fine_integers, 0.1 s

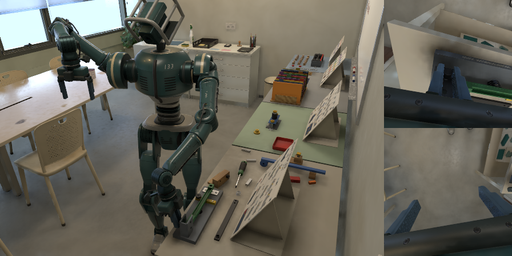R 390 -253 483, 0 0 -100, 0 100 0, 110. L 593 187 56, 6 25 -97, -97 23 0, 16. Base. Camera 1439 435 925, -87 -18 -46, -19 98 -3
38975,-25323,48310,-3,-31413,-13,11000,59340,18729,5590,-18144,22975,2357,1640,0,0,0

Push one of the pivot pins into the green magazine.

38971,-25328,48310,-2,-31412,-12,11000,59505,19050,5590,-18152,22974,2360,926,-10,3,0
